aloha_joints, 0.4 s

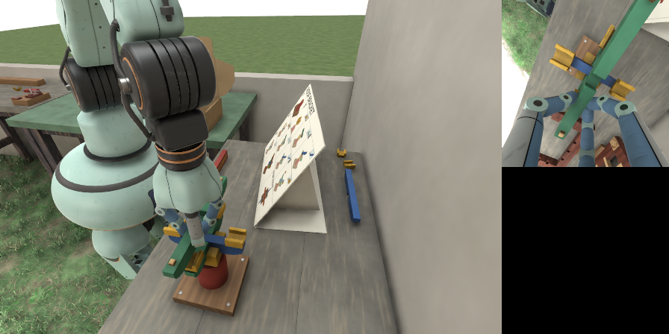R joints 37 17 119 3 44 -39, 313 -242 205, -6 3 -100, 100 -1 -6, 10, tips 0 -21 146, 6 8 143, -6 8 143. Torso joints 314. Base. Camera 477 -486 527, -22 79 -57, 97 25 -3
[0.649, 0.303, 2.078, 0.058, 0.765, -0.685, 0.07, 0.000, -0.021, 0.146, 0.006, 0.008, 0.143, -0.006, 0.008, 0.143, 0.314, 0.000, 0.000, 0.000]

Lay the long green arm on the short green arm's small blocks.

[0.646, 0.308, 2.077, 0.055, 0.761, -0.693, 0.00, 0.000, 0.001, 0.135, -0.010, -0.007, 0.130, 0.009, -0.008, 0.129, 0.314, 0.000, 0.000, 0.000]
